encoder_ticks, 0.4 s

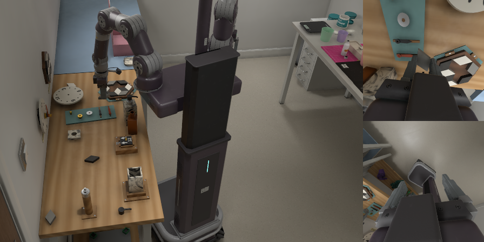R joints 44 11 10 136 0 22 0, 246 -365 276, 0 0 -100, -68 -73 0, 94. L joints 16 34 51 79 -1 17 53, 405 287 86, -2 0 -100, 92 -39 -2, 35. Torso joints 824. Base. Camera -1233 800 1336, 65 -40 -64, -49 -87 5
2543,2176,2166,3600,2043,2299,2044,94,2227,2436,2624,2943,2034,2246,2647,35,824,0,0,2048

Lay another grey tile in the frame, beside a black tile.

2544,2175,2166,3601,2045,2299,2042,94,2093,2603,2517,2767,2043,2360,2810,27,824,0,0,2048
